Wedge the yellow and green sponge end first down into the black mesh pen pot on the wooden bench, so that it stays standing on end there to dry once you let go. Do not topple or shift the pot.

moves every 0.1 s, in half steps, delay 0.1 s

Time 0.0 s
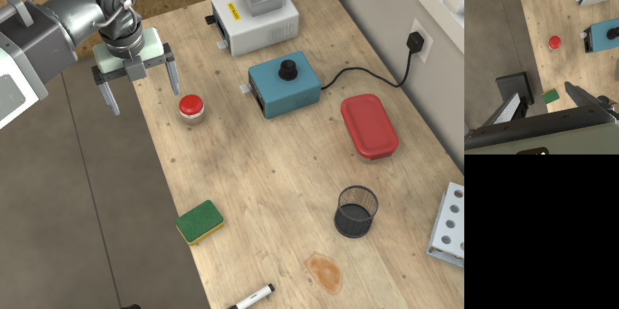C558 R442695402500600499594501535110e426628384

hold
R509500493498510502500
R522500482496528504500
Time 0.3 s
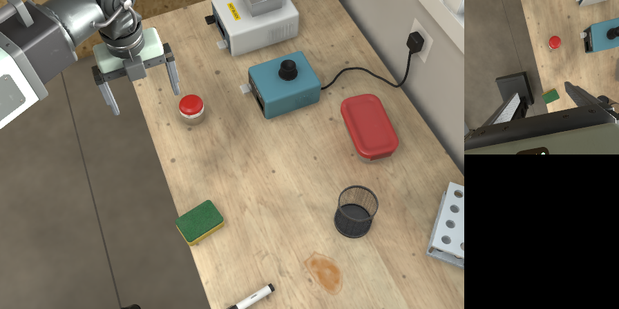C558 R442695402500600499594501535110e426628384

R536500470491546505500
R545498459487560509500
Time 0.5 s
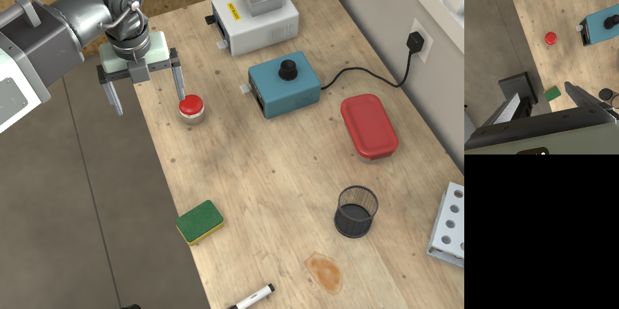C558 R445695399498600497598503522110e429628383

R552496453485566508500
R552496451485568506500
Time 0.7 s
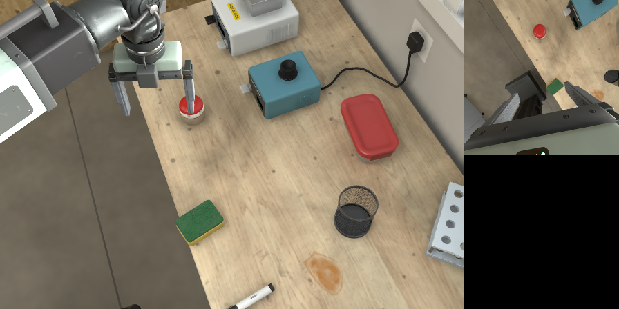C558 R449695396494600494600506504110e435628382

R550494449483568506500
R548494447481568506500
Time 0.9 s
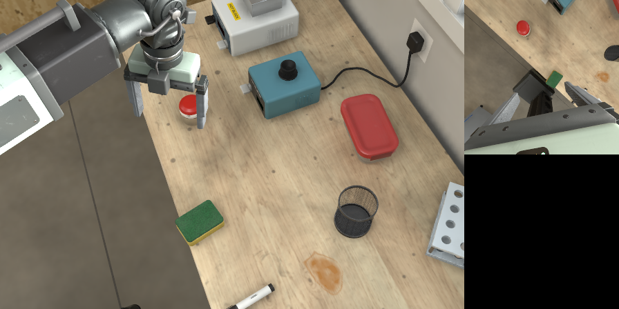C558 R456694389488599490595508471110e443628380

R548492447481568504500
R546490447479566504500
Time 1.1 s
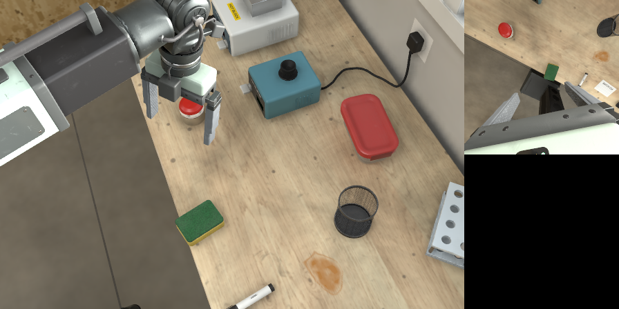C558 R460694385484598487588508453110e451628378

R540490452481558504500
R530494463484544502500
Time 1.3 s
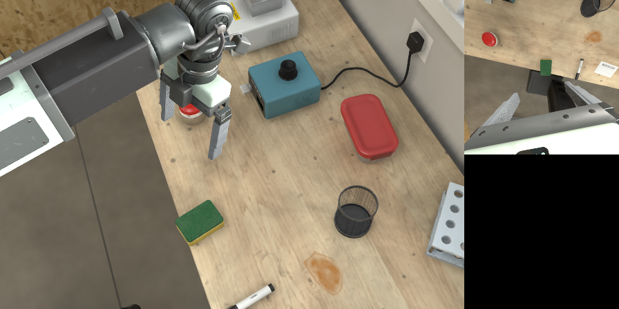C558 R466692377478596484569504428110e458628375

R517496476490526501500
R505498491496510500500
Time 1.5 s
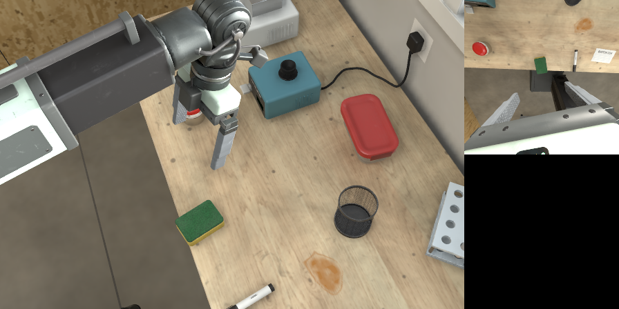C558 R469692374475595483558501419110e464628372

hold
hold
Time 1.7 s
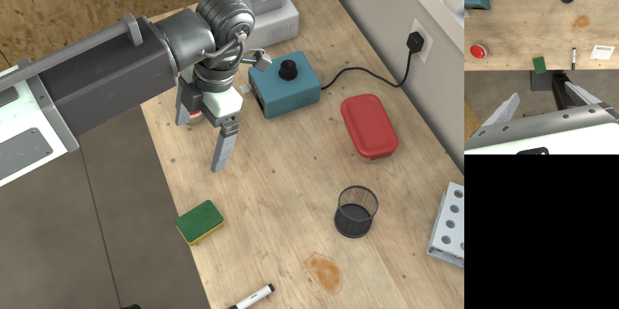C558 R469692373475595483556500417110e465628372

hold
R500502500
R500508500e502510500
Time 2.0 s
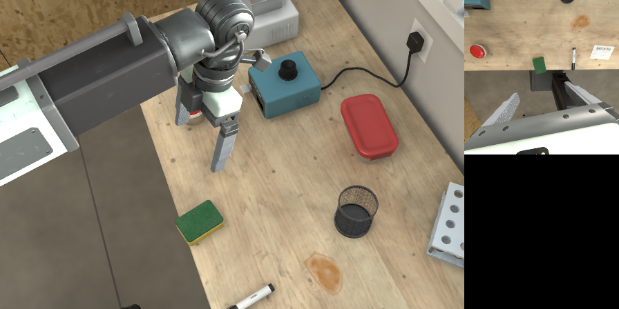C558 R469692373475595483556500417110e465628372

R500518500e502518500
R500528500e502530500
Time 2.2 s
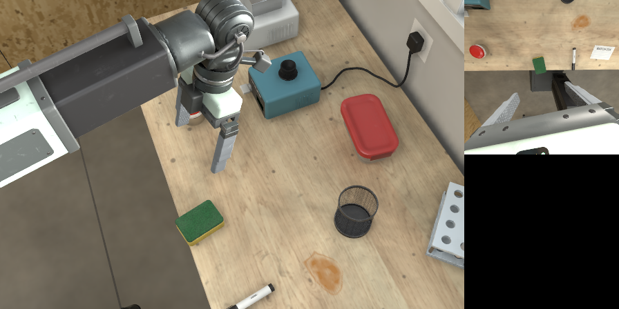C558 R469693373475595483556500417110e465629372

R500538500e502538500
R500546500e500542500
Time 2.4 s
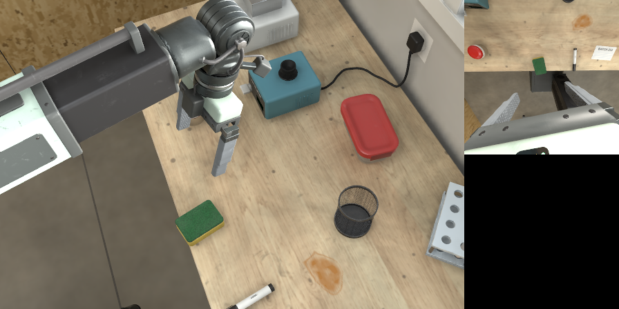C558 R469696373475595483556500417110e465631372

R500554500e496546498
R500556500e494544497
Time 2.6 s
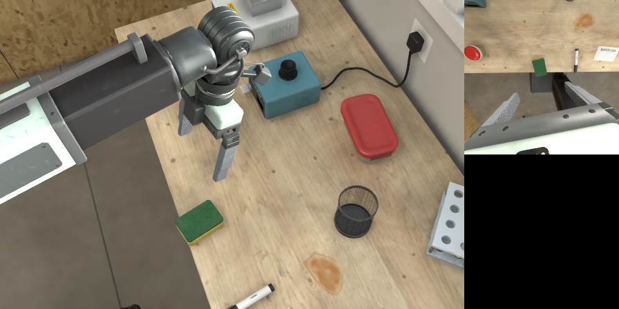C558 R469700373475595483556500417110e465636372

R500556500e498544498
R500554502e500544500
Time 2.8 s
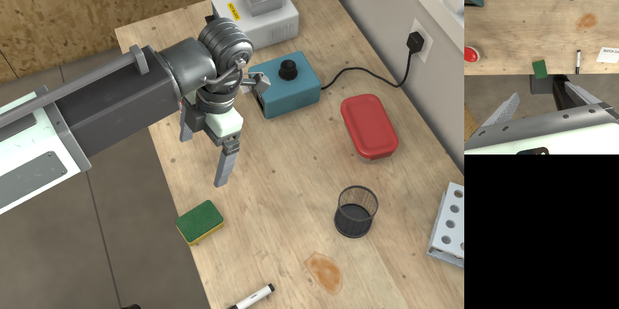C558 R469707373476596483556500417110e464641371

R500556502498500504500e500544500
R500554500e502544500
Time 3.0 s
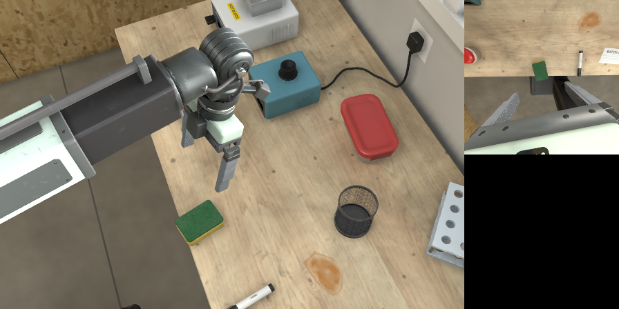C558 R469712373476596483556500417110e464646371

R500554500e500544498
R500554500e500544498
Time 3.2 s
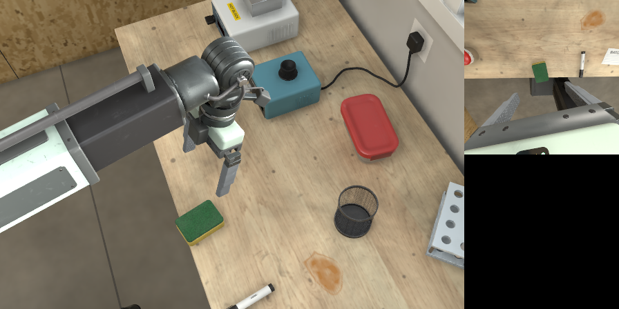C558 R469717373476596483556500417110e465651371

R500554500e500544500
R500554500e500544498
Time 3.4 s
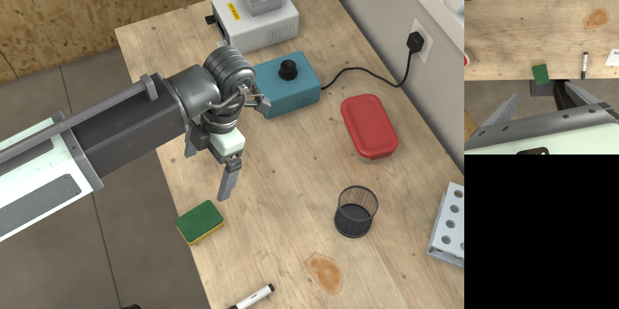C558 R469722373476596483556500417110e465656371

R500554500e500544498
R500556500e498544498
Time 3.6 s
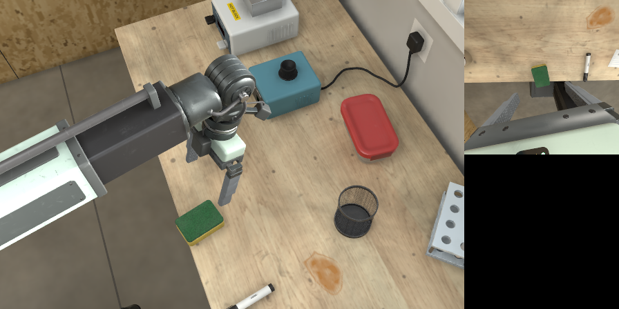C558 R469727373476595483556500417110e465661371

R500554500e498544498
R500556500e498544498
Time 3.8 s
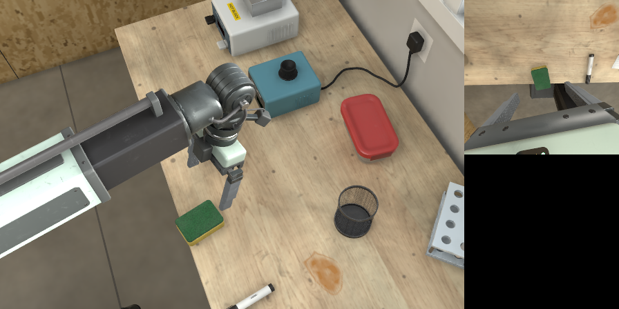C558 R469730373476596483556500417110e465666371

R500554500e500544500
R500556500e498544498
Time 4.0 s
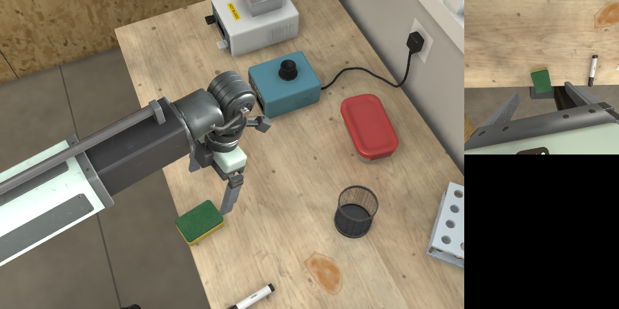C558 R469737373476596483556500417110e465671371

R500554500e500544500
R500556500e498544500
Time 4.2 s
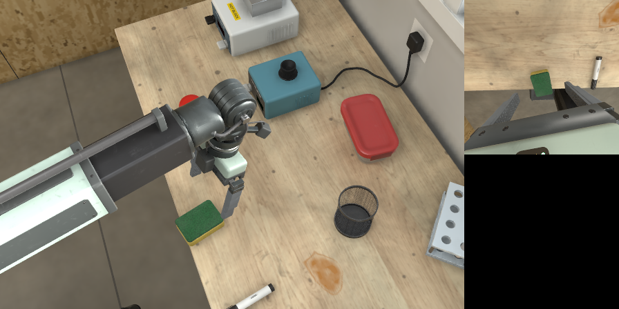C558 R469742373476596483556500417110e465676371

R500554500e500544500
R500552500e502544500
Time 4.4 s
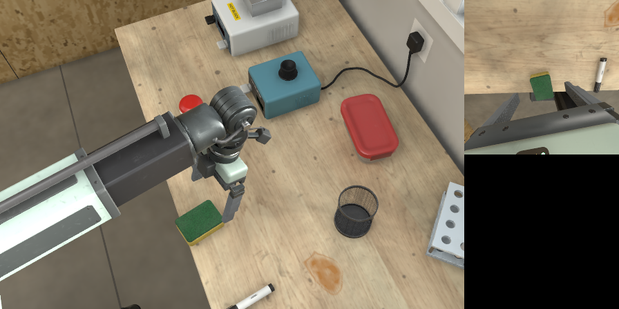C558 R469745373476596483556500417110e465681371

R500544500e504544502
R500536500e506538503
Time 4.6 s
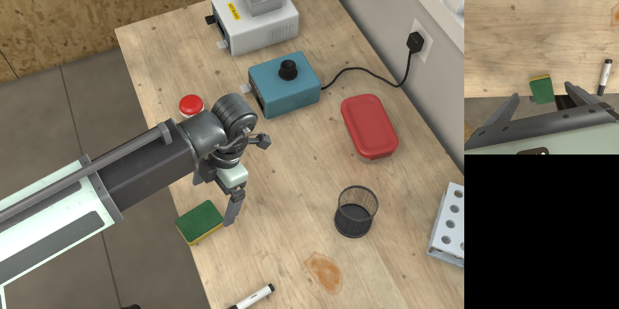C558 R469751373475595483556500417110e465686371

R500522500e502522502
R500508500
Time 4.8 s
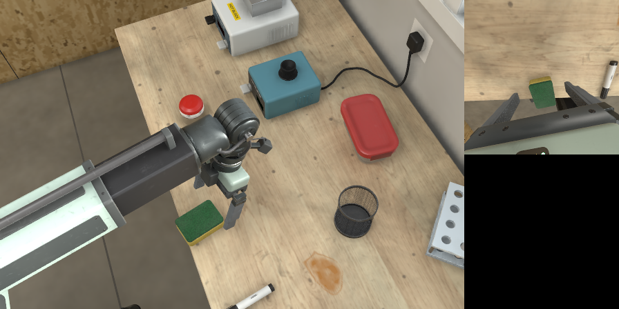C558 R469755373474595482556500417110e465691372

hold
hold
hold
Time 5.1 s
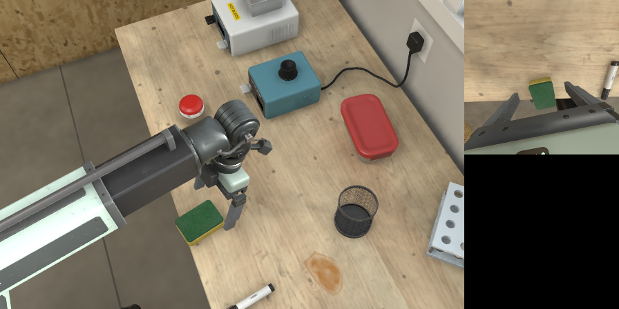C558 R469755373474595482556500417110e465692372

R500504500
R500514500e500514500
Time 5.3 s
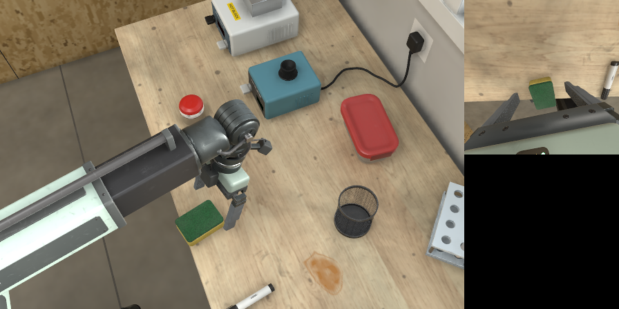C558 R469755373474595482556500417110e465692372

R500530500e500530500
R500542500e498540500
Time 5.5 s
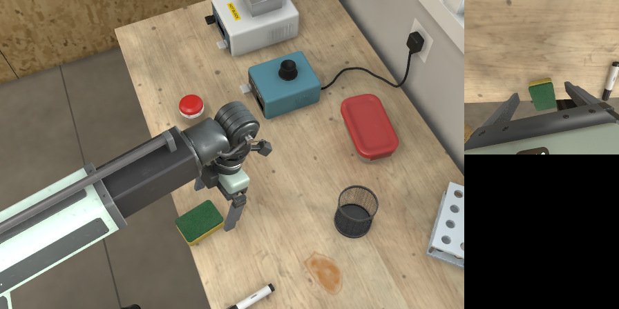C558 R469757373474595482556500417110e465693372

R500546500e500546500
R500540500e500540500
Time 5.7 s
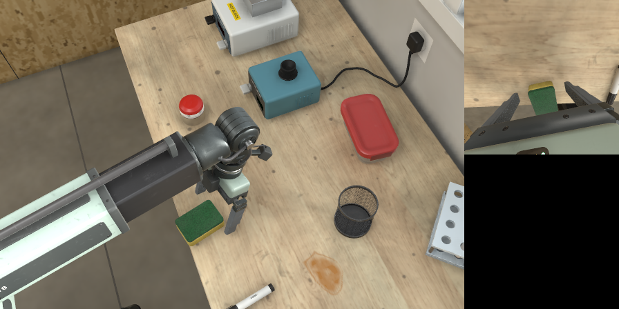C558 R469762373474595482556500417110e465697372

R500524500e500524500
hold
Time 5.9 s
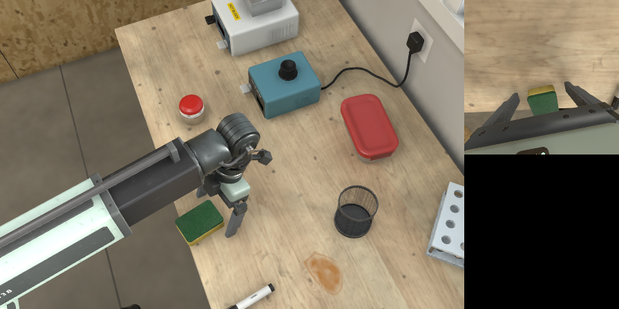C558 R469766373474595482556500417110e465702372

hold
hold
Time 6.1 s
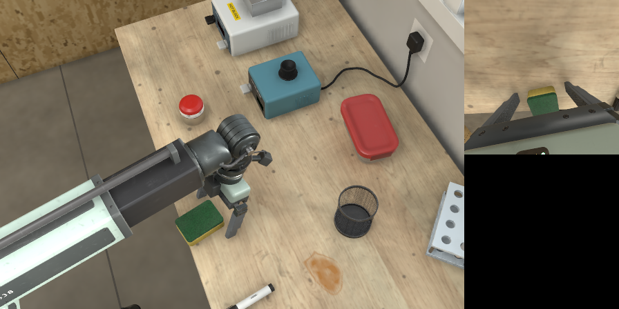C558 R469767373474595482556500417110e465703372

hold
R500500500500500500460
R500500500500500500460
R500500500500500500460
hold
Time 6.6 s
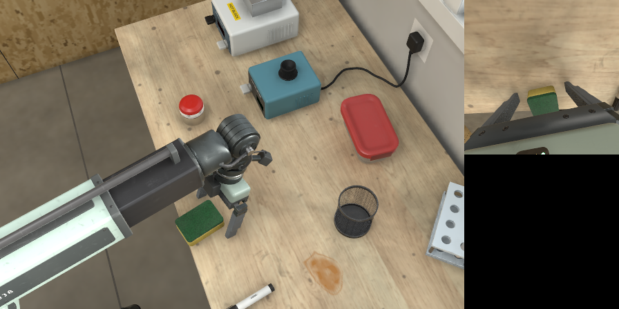C558 R469767373474595482556500417110e465703372

hold
R500500500500500500460
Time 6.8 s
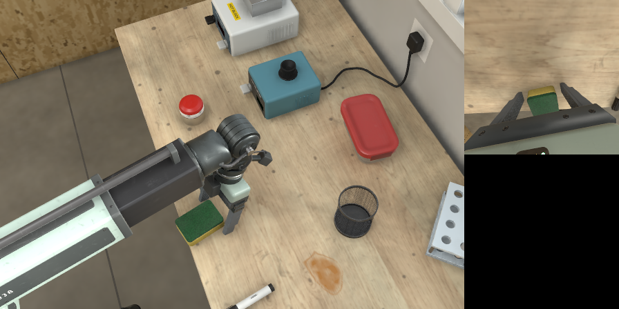C558 R469767373474595482556500417074e465703372

R500500500500500500478
hold
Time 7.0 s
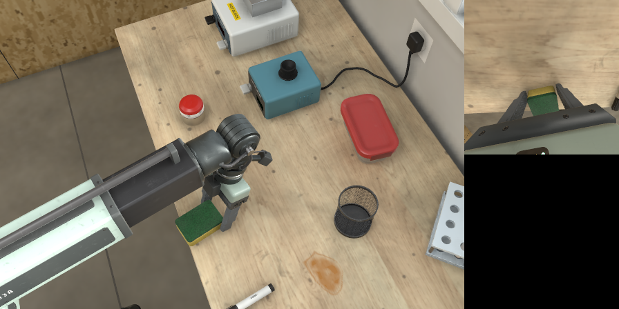C558 R469767373474595482556500417070e465703372

hold
hold
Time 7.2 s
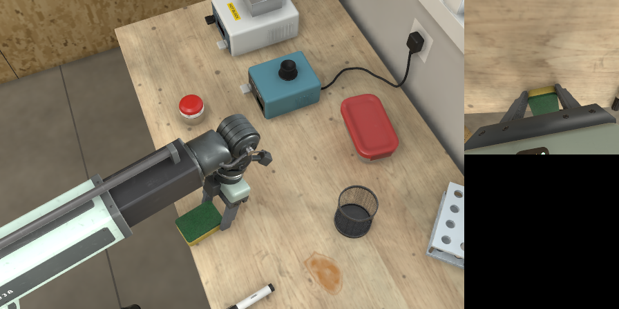C558 R469767373474595482556500417051e465703372

hold
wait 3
R500496500
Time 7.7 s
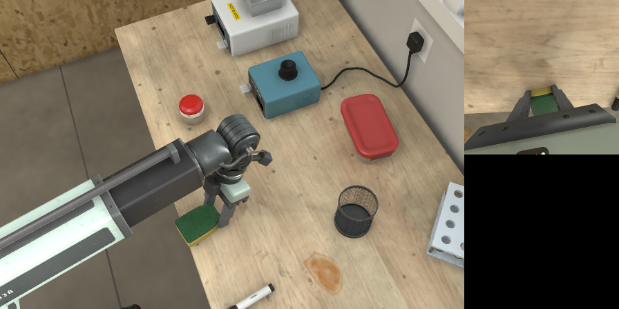C558 R469767373474595482556500417049e465703372

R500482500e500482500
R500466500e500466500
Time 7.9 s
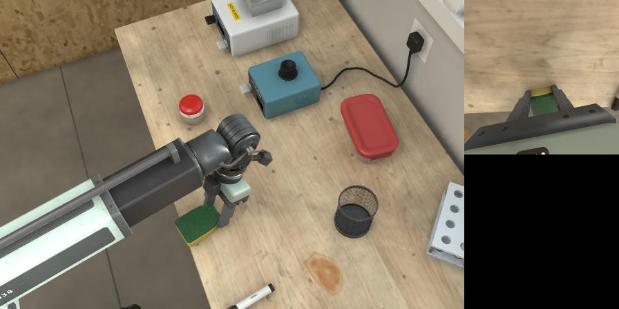C558 R469766373474595482556500417049e465703372

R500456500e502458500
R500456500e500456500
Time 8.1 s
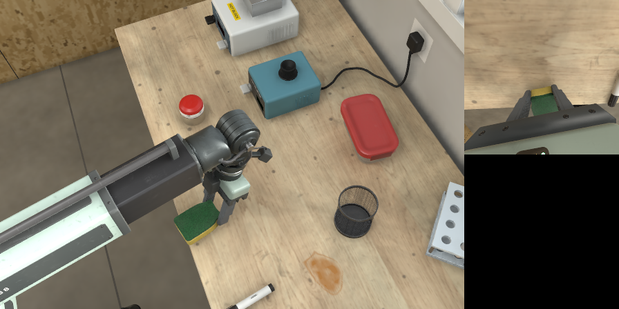C558 R469763373474595482556500417049e465699372

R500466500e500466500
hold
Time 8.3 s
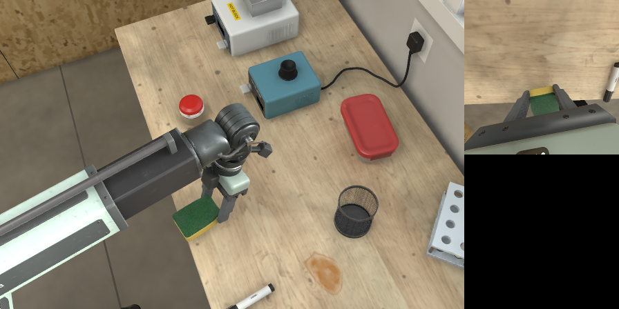C558 R469757373474595482556500417057e465694372

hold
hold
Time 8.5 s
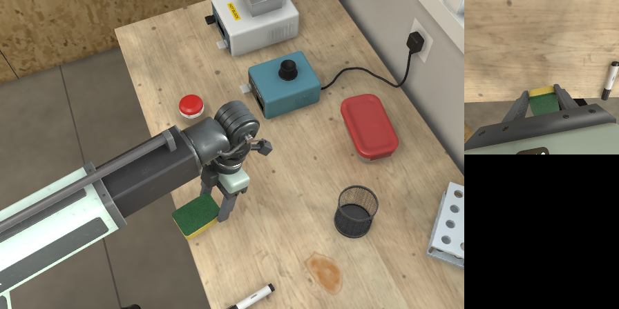C558 R469756373474595482556500417061e465692372

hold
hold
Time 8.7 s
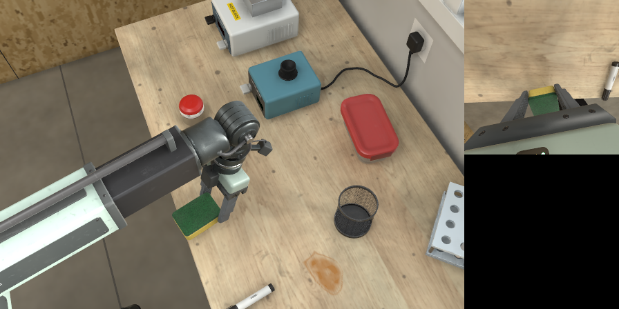C558 R469756373474595482556500417063e465693372

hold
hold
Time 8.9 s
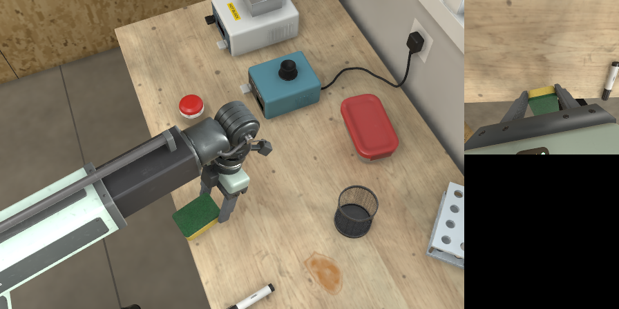C558 R469756373474595482556500417064e465693372

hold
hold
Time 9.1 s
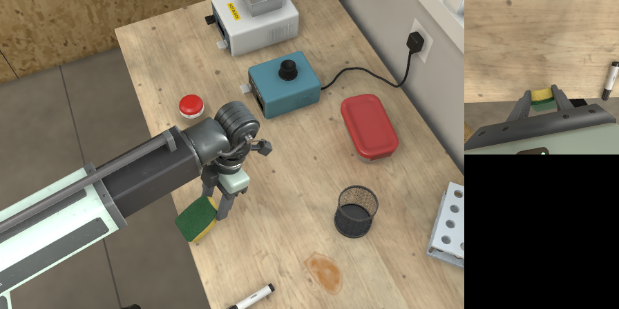C558 R469756373474595482556500417049e465693372

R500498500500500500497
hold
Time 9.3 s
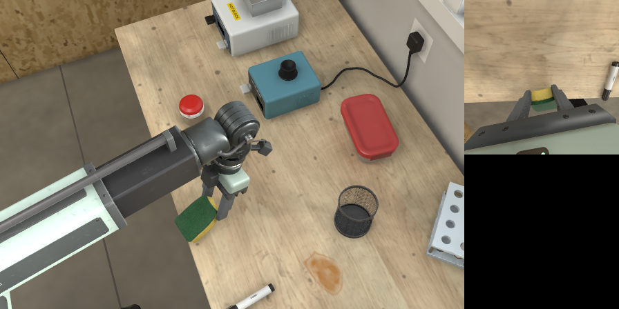C558 R469756373474595482556500417049e465693372

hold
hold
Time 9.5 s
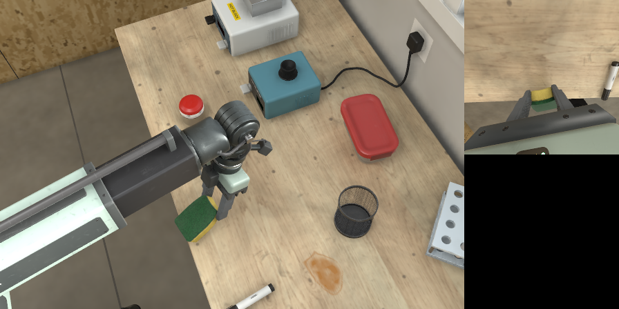C558 R469756373474595482556500417048e465692372

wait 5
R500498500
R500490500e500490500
